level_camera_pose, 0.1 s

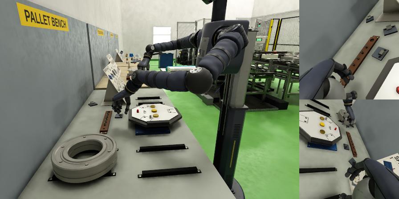R -36 269 1338, 1 100 0, -52 1 -85, 38, tips 15 20 124, 24 73 126, 6 73 125, -10 40 65, -22 39 59. L -146 363 872, -1 100 2, 95 1 -31, 25, tips 14 -27 124, 24 -66 126, 6 -66 126, -10 -40 66, -21 -39 59. Base. Camera 463, 0 32 95, 100 0 0
R491567584501600500448501415038t500500500i500500500m500500500r500500500l500500500 L463591468499600502595501469025t500500500i500500500m500500500r500500500l500500500 B500500500

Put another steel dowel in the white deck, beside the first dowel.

R491567585501600500448501415038l500500499 L450594469499600501599501483025
